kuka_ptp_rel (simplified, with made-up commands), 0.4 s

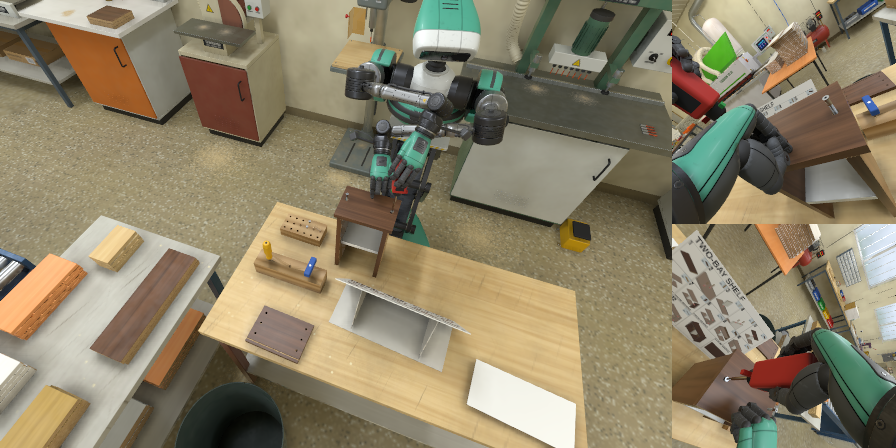R joints 113 5 -86 66 66 -97 48, 562 9 490, 3 -33 -94, 100 4 2, 36, tips 14 21 124, 24 70 125, 5 75 125, -12 61 120, -27 66 109. L joints 106 5 -103 94 -130 91 -74, 515 -75 335, 31 6 -95, -92 -24 -32, 0, tips 21 -44 80, 17 -51 125, 6 -44 75, -10 -40 66, -22 -39 60. Torso joints 355. Base. Camera 1312 44 1209, -58 -18 -80, -33 94 3

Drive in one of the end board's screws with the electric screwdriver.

R: GRIP(21.2)
